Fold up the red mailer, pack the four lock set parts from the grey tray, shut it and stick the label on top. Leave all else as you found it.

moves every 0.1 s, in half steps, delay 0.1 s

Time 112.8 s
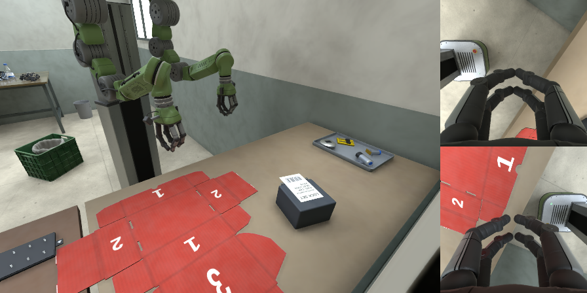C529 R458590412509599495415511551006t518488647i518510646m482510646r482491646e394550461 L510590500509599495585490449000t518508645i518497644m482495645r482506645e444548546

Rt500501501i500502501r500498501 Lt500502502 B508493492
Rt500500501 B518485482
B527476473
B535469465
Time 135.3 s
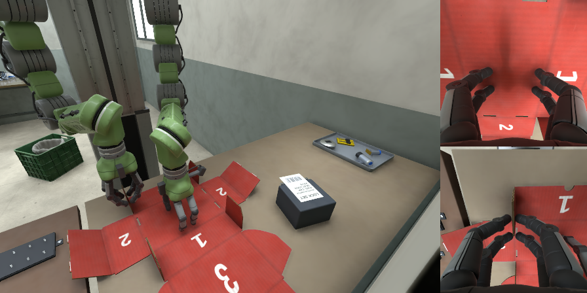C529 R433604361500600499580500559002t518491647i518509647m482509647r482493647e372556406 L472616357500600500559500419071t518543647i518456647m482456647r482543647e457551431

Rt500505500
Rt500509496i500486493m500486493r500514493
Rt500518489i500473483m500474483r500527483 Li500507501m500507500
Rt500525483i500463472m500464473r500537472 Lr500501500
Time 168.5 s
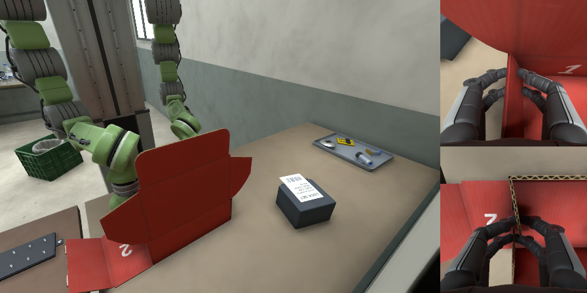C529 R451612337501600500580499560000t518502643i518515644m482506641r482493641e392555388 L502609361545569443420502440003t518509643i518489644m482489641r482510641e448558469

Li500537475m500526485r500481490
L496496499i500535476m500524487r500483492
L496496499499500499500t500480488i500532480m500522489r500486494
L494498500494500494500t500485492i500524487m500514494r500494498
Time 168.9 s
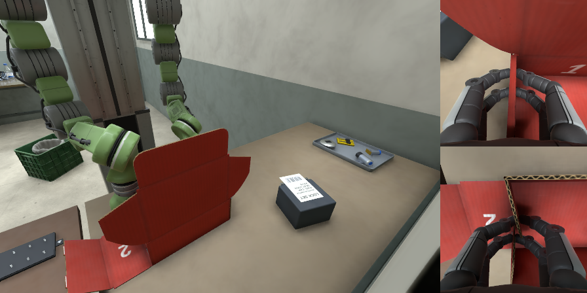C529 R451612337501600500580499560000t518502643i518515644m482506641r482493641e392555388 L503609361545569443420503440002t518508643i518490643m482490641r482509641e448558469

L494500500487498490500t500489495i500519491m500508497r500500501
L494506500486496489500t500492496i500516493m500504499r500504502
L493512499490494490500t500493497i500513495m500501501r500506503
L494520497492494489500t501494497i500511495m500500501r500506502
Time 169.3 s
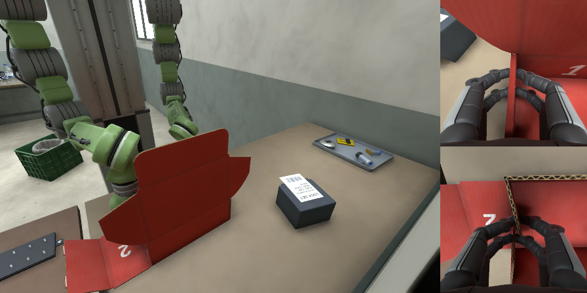C529 R451612337501600500580499560000t518502643i518515644m482506641r482493641e392555388 L502609361550563441421504438004t518509644i518489644m482489642r482512642e448558471

L496524499490494487500t501496498i500511495m500499500r500499499
Lt500498499i500510496m500501500r500498499
Lm500502499r500498499
R501508501 Lt500499500i500510496r500501500
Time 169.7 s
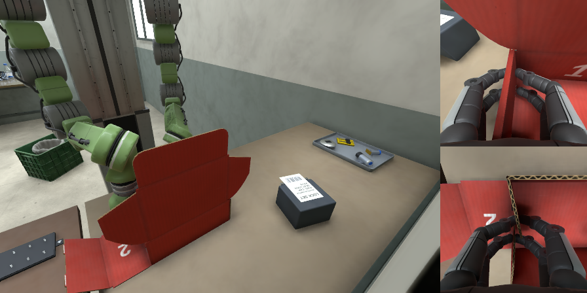C529 R450612337501600500580499560000t518502643i518515644m482506641r482493641e392555388 L502611361556559442425507435006t519508643i518487645m482485643r482514643e448560470

Lm500501499
L501510501t500499500i500508497m500499500r500503501
L501514501t500501500i500507497m500498500r500504501
L500518500494502497500i500505498m500497501r500505501
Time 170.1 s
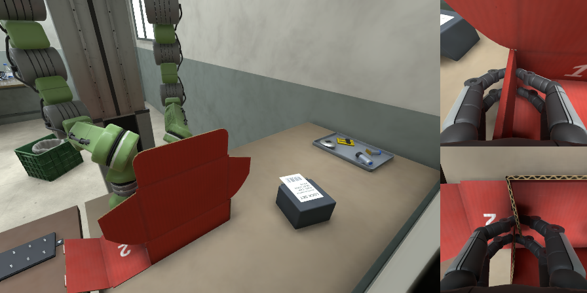C529 R450612337501600500580499560000t518502643i518515644m482506641r482493641e392555388 L502611361556559442425507435007t519510644i518487645m482484643r482516643e448560470

L501522501t500501500m500496501r500504501
L500524503496500496500t500501500i500504499r500504501
Lm500497501
Lt500501501i500504499
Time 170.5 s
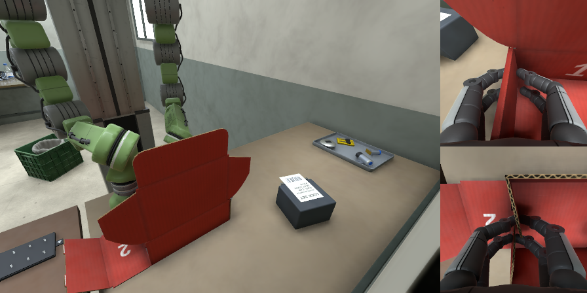C529 R451611338501600500580499560000t518502643i518515644m482506641r482493641e392555388 L502612360555560442424507435011t519512644i518485645m482481644r482520644e448560470

L500516506m500498501
Lr500501501
Li500504499
Lm500499500r500501501
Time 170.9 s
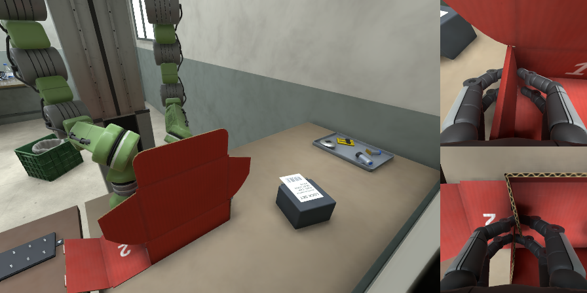C529 R451611338501600500580499560000t518502643i518515644m482506641r482493641e392555388 L502613360554561442424506436012t519512645i518484646m482479645r482522645e448560469

L503518506490496490500t500501500i500504499m500499500r500501500
L501522504490494487500i500504499m500498500r500502500
Lt500498500i500506499m500501500r500499500
hold
R500500497 L501502499503502497500
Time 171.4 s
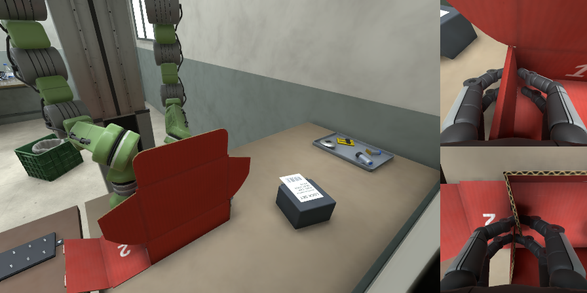C529 R451611338501600500580499560000t518502643i518515644m482506641r482493641e392555388 L502613360555559441425504434011t519512645i518485646m482478645r482522645e449560469

hold
Lr500501501
L499502501r500500501
hold
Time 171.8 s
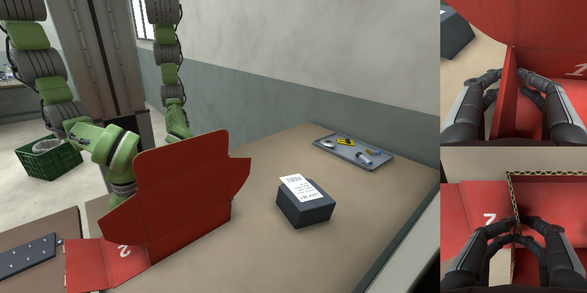C529 R451611337501600500580499560000t518502643i518515645m482506641r482493641e392555388 L502613359554560441424505436011t519511646i518484647m482480645r482521645e448560469

R497504503 L500502503503500497500i500503499
R496506501 L499502501507504499500t500499500i500499500r500500499
R494508500 L499504501513510501500t500501500m500499500r500501500
R493510499 L499504501518512504500t500502500i500498500m500498500r500502500
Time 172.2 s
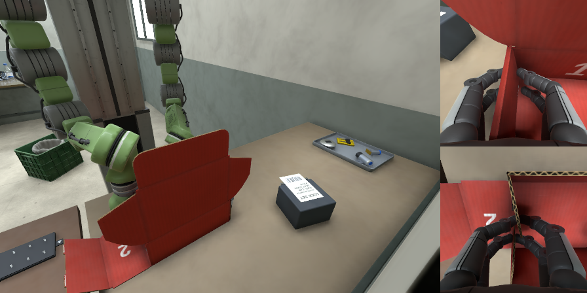C529 R450611337501600500580499560000t518502643i518515645m482506641r482493641e392555388 L502613359553561441423507437012t519512646i518483647m482480645r482521645e449560469

R493512499 L500504503520508509500t500503500i500499500m500497500r500504501
L500504503518504513500t500503500i500498500m500496500r500505501
L501502504513500513500t500503500i500498499m500498500r500507501
L500496506504500510500m500500501r500507501
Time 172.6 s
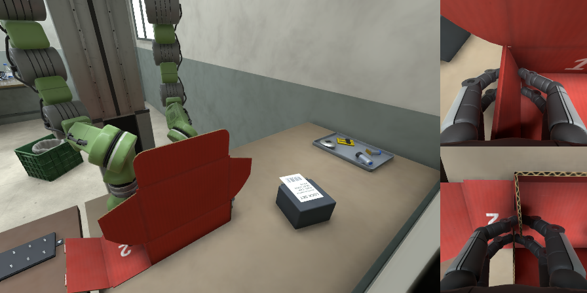C529 R450612336501600500580499560000t518502643i518515645m482506641r482493641e392555388 L502613359547570447420509441019t519515646i518480647m482476645r482522644e450558465

L499490507497500506500m500502500r500507501
L499484507490500501500m500504500r500505501
L500480506489500500500r500501500
L499480504492500500500r500497500
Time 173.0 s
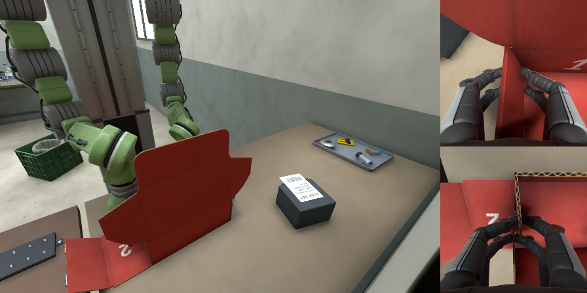C529 R450612336501600500580499560000t518502643i518515645m482506641r482493641e392555388 L502611361546571446420506440023t519518646i518479646m482478645r482529645e449558467

L499482501r500495499
hold
L500496500499500499500m500501500r500495500
hold
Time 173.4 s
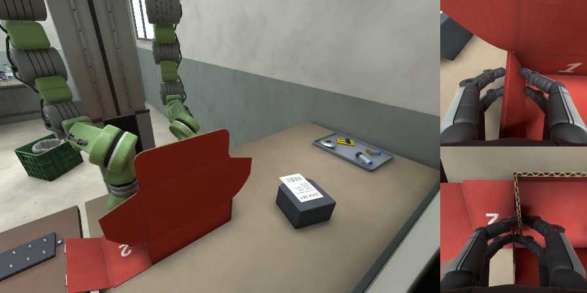C529 R450612336501600500580499560000t518502643i518515645m482506641r482493641e392555388 L501608361546569444420504440022t519517646i518479646m482480645r482527645e448558469

Lr500495500
L500500500
Lr500496499
Lr500496499
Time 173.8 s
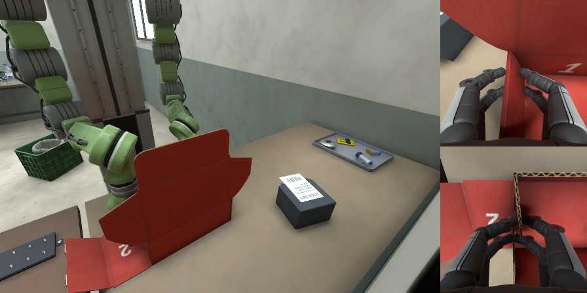C529 R450612336501600500580499560000t518502643i518515645m482506641r482493641e392555388 L501608361546568443420504440022t519517646i518479646m482481645r482525646e448558469

hold
Lt500497501i500504500m500502501r500501501
L501500501499502501500r500502501
Lt500497500i500504500m500502501r500502501
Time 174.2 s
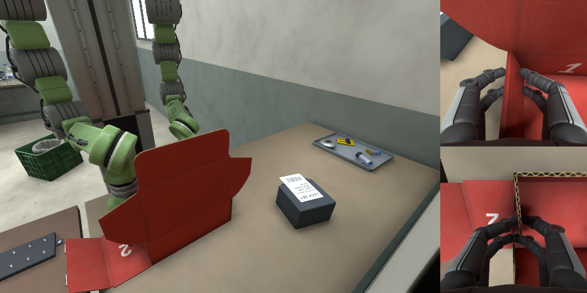C529 R450612336501600500580499560000t518502643i518516645m482506641r482493641e392555388 L501608361546568443420504440019t519515646i518480646m482481646r482525646e448558469

L501500501t500501500i500504501m500504501
Li500504500
L501502501i500505500m500505500
L501502501t500499499i500502499m500502499
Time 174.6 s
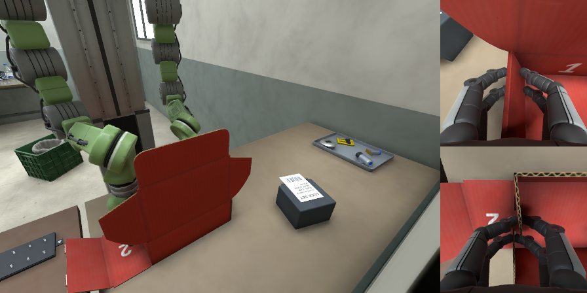C529 R450612336501600500580499559000t518502643i518515645m482506641r482493641e392555388 L502608361545568442420503441017t519516647i518484647m482484647r482526647e448558470

Lt500487495i500517493m500516493r500482495
Lt500475488i500532482m500532482r500465485
Lt500468481i500542471m500542471r500456475
Li500537474m500537474r500469481
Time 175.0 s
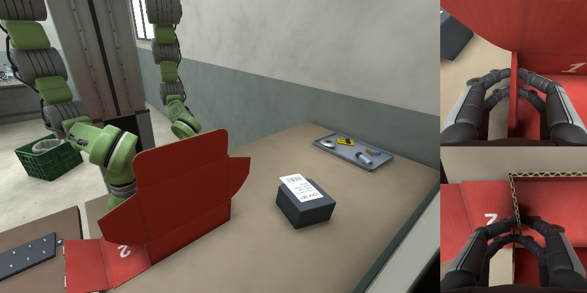C529 R450612336501600500580499560000t518502643i518515645m482506641r482493641e392555388 L502609362545568443420503441003t518511645i518492644m482492644r482512642e448558470

Li500534476m500534476r500473484
hold
L496498499496500499500t500478487i500529482m500528482r500479489
L497500500490500496500t500482490i500523487m500523487r500485493
L497502500486500491500t500485493i500519490m500519490r500489496
L497506500486500491500t500486494i500517492m500516492r500492497
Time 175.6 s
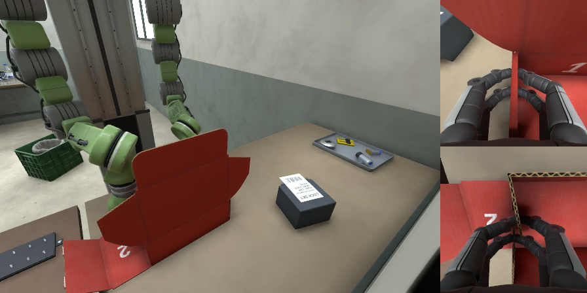C529 R450612336501600500580499560000t518502643i518515645m482506641r482493641e392555388 L502609362546566441419503441003t518511645i518492644m482493643r482512642e448558471

L497514500486500491500t500487494i500515493m500514494r500494498
L499520499486498491500t500488494i500514493m500513494r500495498
L499524499486498491500t500489495r500493497
L501524501t501490495i500514493
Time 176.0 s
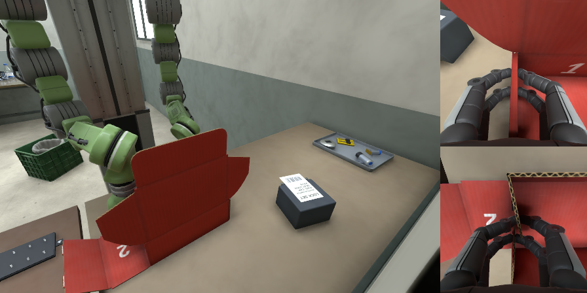C529 R450612337501600500580499560000t518502643i518515645m482506641r482493641e392555388 L502609361546563438419502441004t518511645i518491645m482491644r482512643e448558471

Lm500513494r500495498
L504524504492500483500i500513493
Lt500491496i500512494
hold
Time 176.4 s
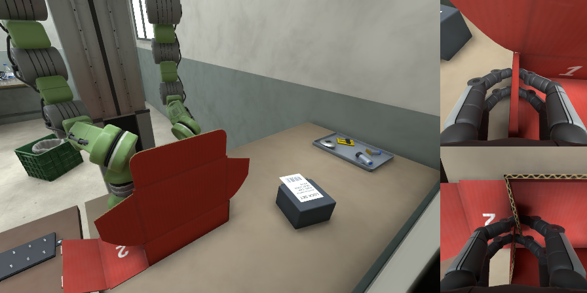C529 R450612337501600499580500560000t518502643i518515645m482506641r482493641e392555388 L501609361545563437420497440004t518511645i518491645m482490644r482511642e448558471

L506526506t500492496i500510495m500512495r500499499
L507528507492500477500t500493497i500509496m500511496r500501500
L507532507t500494497i500508496m500510496
L508536506494502475500i500507497m500509497r500501501
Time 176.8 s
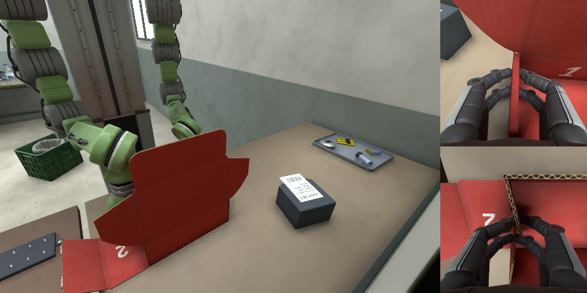C529 R450612337501600499580500560000t518502643i518515645m482506641r482493641e392555388 L501609361545563436420495440005t518512645i518491645m482489645r482511642e447558472

L507538507494504475500t501494497i500506497r500501501
Lr500501501
Li500505498m500507497
Lt500493498r500501500
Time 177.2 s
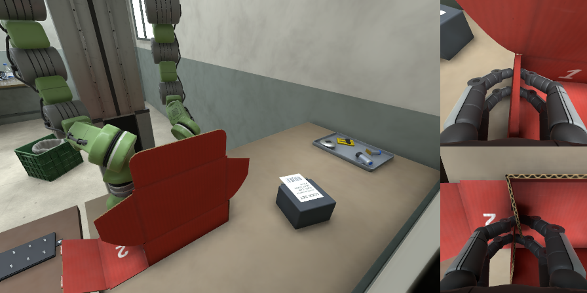C529 R449612337501600499580499560000t518502643i518515645m482506641r482493641e392555388 L502608361546561436421495439005t518514646i518492644m482490645r482513643e447558472

hold
L506540506499506473500t500494498i500503499m500506498r500502500
L506540506500508469500m500505498
L506540506503510466500t501495498i500502499r500502501
L504542507506512466500m500504499r500502501
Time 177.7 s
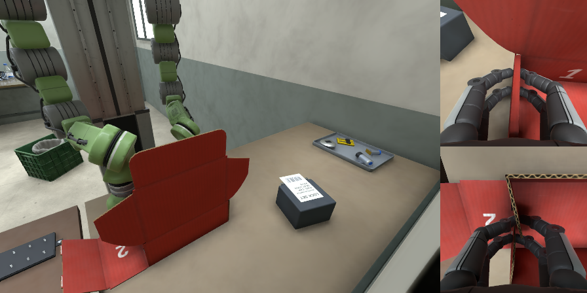C529 R449612337501600499580499560000t518502643i518515645m482506641r482493641e392555388 L502608361548560436421498439006t518514646i518492644m482491645r482515644e447558472

L504542507504512467500i500502499m500503499
L504544507503512469500
L506544509503510472500t500497499r500501500
hold
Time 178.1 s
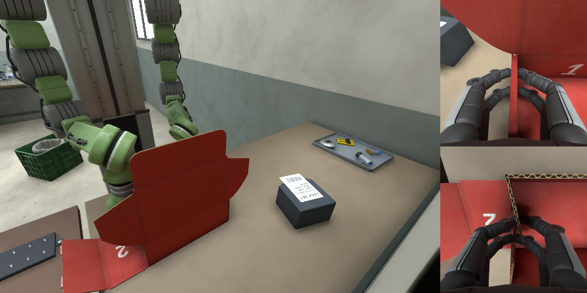C529 R449612337501600499580499560000t518502643i518515645m482506641r482493641e392555388 L502608360549560437418505443006t519512645i518490645m482491645r482516644e448558471

Li500504499
hold
hold
L508546509m500502499
